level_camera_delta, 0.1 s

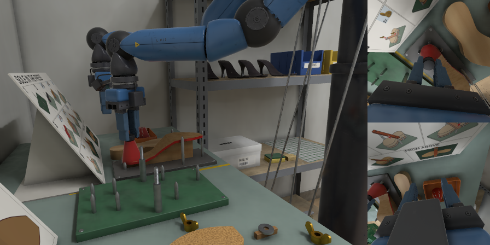R -267 125 821, 0 100 0, -37 0 93, 56. L -150 166 630, 0 100 0, 56 0 83, 26. Base. Camera 1083, -1 21 98, 100 3 0

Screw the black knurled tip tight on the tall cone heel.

R500500500500500500500 L500500500500553500474
